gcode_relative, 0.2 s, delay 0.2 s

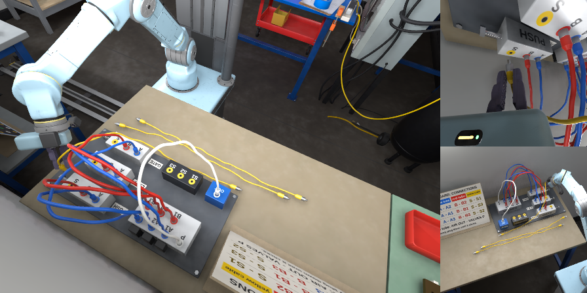R 719 54 120, 45 35 -82, -64 77 -3, 12. Camera 833 500 665, -54 -17 -82, -43 90 9

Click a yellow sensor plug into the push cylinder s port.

G91 G1 X1.7 Y1.0 Z-3.3 A0.5 B0.0 C-0.2 S7.3
